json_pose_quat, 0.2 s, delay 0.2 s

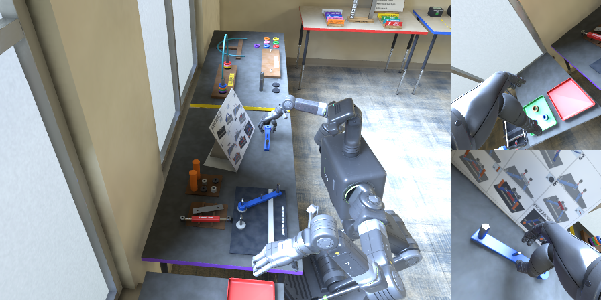R 237 -629 62, 1 0 -100, 97 -22 0, 42, tips 15 19 124, 23 75 125, 6 75 125, -10 40 66, -21 40 59. L 449 459 372, 1 0 -100, -98 21 0, 96, tips 15 12 123, 21 -106 124, 4 -106 125, -13 -107 122, -28 -104 102. Base. Camera 664 1043 1313, -8 -77 -63, -99 10 0
{"right": {"position": [0.237, -0.629, 0.062], "rotation": [0.001, 0.782, 0.623, 0.002], "gripper": 0.042, "thumb": [0.015, 0.019, 0.124], "index": [0.023, 0.075, 0.125], "middle": [0.006, 0.075, 0.125], "ring": [-0.010, 0.040, 0.066], "little": [-0.021, 0.040, 0.059]}, "left": {"position": [0.449, 0.459, 0.372], "rotation": [0.002, -0.630, 0.777, -0.002], "gripper": 0.096, "thumb": [0.015, 0.012, 0.123], "index": [0.021, -0.106, 0.124], "middle": [0.004, -0.106, 0.125], "ring": [-0.013, -0.107, 0.122], "little": [-0.028, -0.104, 0.102]}, "base": [0.000, 0.000, 0.000]}

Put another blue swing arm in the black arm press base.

{"right": {"position": [0.236, -0.629, 0.040], "thumb": [0.015, 0.018, 0.124], "index": [0.024, 0.075, 0.125]}, "left": {"rotation": [0.001, -0.630, 0.777, -0.001]}}
